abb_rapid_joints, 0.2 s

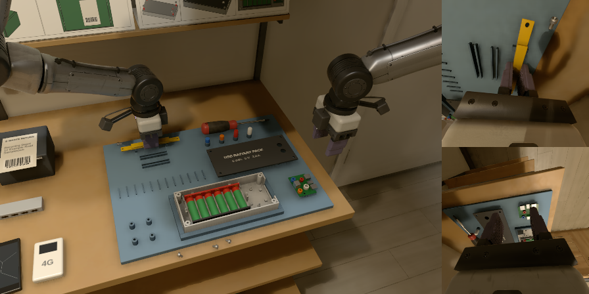R joints -31 51 -59 123 -7 -65 -16, -3 -237 123, 0 0 -100, -100 -1 0, 51. L joints 14 34 -84 96 20 -65 -13, 204 144 34, 0 0 -100, 100 1 0, 13. Torso joints 609. Base. Camera -503 213 688, 67 -25 -69, -31 -95 4
T_ROB_R: MoveAbsJ [-31.2,51.2,-59.2,122.7,-6.7,-65.4,-16.4], vmax, fine, tool0;
T_ROB_R: g_MoveTo 50.6;
T_ROB_L: MoveAbsJ [14.5,33.8,-83.8,96.3,19.8,-65.1,-13.3], vmax, fine, tool0;
T_ROB_L: g_MoveTo 13.2;
Set_torso [608.8];
Set_base [0.0,0.0,0.0];

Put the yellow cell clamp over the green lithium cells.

T_ROB_R: MoveAbsJ [-31.0,47.7,-60.1,119.4,-8.4,-65.2,-16.6], vmax, fine, tool0;
T_ROB_R: g_MoveTo 39.6;
T_ROB_L: MoveAbsJ [14.7,34.9,-83.5,99.2,19.9,-67.0,-12.9], vmax, fine, tool0;
T_ROB_L: g_MoveTo 0.0;
Set_base [0.0,-0.1,0.0];
